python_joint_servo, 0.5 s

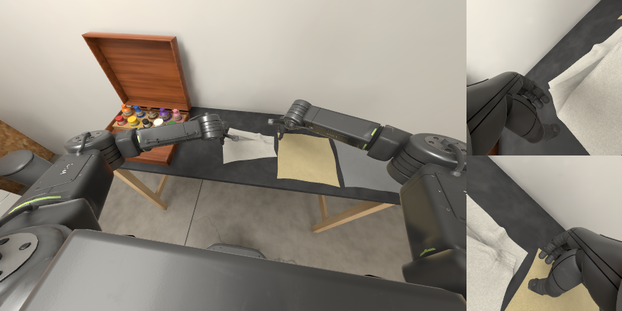R joints 78 32 -94 84 -130 61 -115, 619 -129 917, -7 0 -100, 100 -2 -7, 34, tips 12 16 105, 18 63 106, 3 63 105, -11 62 102, -23 64 92. L joints 62 39 -81 105 29 -71 71, 560 112 918, 7 0 -100, -100 2 -7, 34, tips 13 -16 104, 18 -63 105, 3 -63 105, -11 -63 102, -23 -64 92. Torso joints 769. Base. Head 8 55. Camera 126 10 1428, 56 8 -82, 14 -99 0
right.servo_j([1.355, 0.560, -1.649, 1.464, -2.268, 1.068, -2.000])
right.gripper.move(0.034)
right.move_thumb(0.012, 0.016, 0.105)
right.move_index(0.018, 0.063, 0.106)
right.move_middle(0.003, 0.063, 0.105)
right.move_ring(-0.011, 0.062, 0.102)
right.move_little(-0.023, 0.064, 0.092)
left.servo_j([1.087, 0.672, -1.406, 1.828, 0.502, -1.243, 1.238])
left.gripper.move(0.034)
left.move_thumb(0.013, -0.016, 0.104)
left.move_index(0.018, -0.063, 0.105)
left.move_middle(0.003, -0.063, 0.105)
left.move_ring(-0.011, -0.063, 0.102)
left.move_little(-0.023, -0.064, 0.092)
torso.move(0.769)
base.move(0.000, 0.000, 0.000)
head.move(0.141, 0.961)

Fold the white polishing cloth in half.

right.servo_j([1.299, 0.375, -1.647, 1.154, -2.142, 1.016, -2.144])
right.gripper.move(0.035)
right.move_thumb(0.012, 0.015, 0.105)
right.move_ring(-0.011, 0.064, 0.102)
right.move_little(-0.023, 0.065, 0.092)
left.servo_j([0.946, 0.650, -1.461, 1.894, 0.207, -1.244, 1.404])
left.gripper.move(0.035)
left.move_thumb(0.013, -0.015, 0.104)
left.move_ring(-0.011, -0.064, 0.102)
left.move_little(-0.023, -0.066, 0.091)
